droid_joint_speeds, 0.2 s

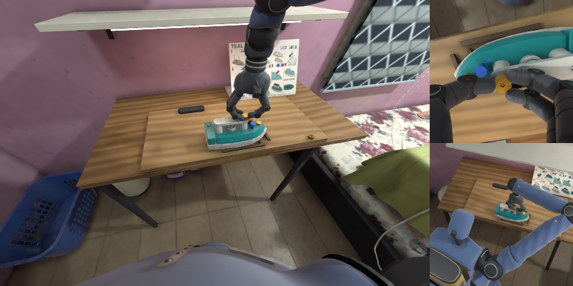R joints 132 32 -113 126 -69 29 95, 582 -96 133, 0 0 -100, 3 100 0, 13, tips 0 -19 158, 15 16 160, -15 17 160. Torso joints 465. Base. Head 3 48. Camera 133 -1 479, 67 3 -74, 5 -100 0

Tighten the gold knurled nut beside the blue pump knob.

[-0.07, 0.03, 0.09, 0.02, -0.08, -0.02, 1.77, 1.00, 0.000, 0.000, 0.000, 0.000, 0.000, 0.000, 0.000, 0.000, 0.000, 0.001, 0.000, 0.000, 0.00, 0.00, 0.00]
